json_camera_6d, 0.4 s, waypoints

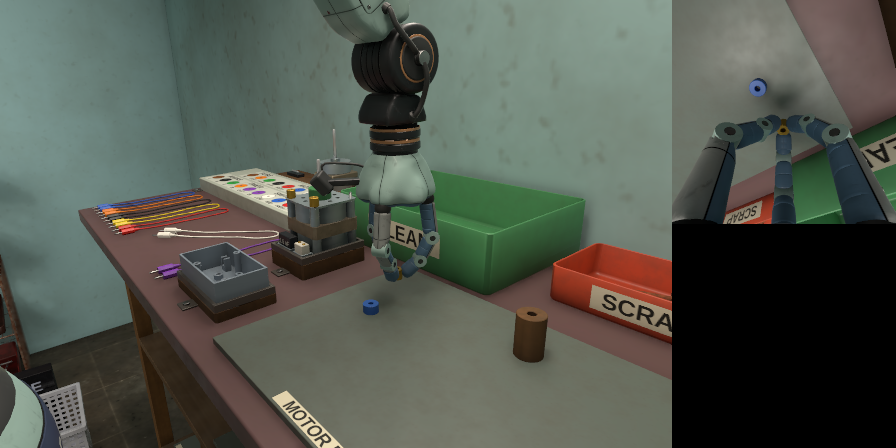R 77 55 605, 5 95 31, 49 -29 82, 9, tips 0 -13 147, 10 6 146, -12 6 146. Base. Camera 300, -5 -95 -31
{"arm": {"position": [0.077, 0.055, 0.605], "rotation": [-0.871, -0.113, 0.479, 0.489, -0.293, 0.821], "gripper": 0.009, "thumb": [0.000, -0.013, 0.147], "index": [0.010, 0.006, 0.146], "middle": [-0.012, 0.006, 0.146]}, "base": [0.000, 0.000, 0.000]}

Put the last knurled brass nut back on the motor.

{"arm": {"position": [0.060, -0.001, 0.633], "rotation": [-0.982, 0.097, -0.164, -0.186, -0.294, 0.938], "gripper": 0.000, "thumb": [0.000, -0.005, 0.143], "index": [0.000, 0.000, 0.141], "middle": [-0.002, 0.001, 0.141]}, "base": [0.000, 0.000, 0.000]}
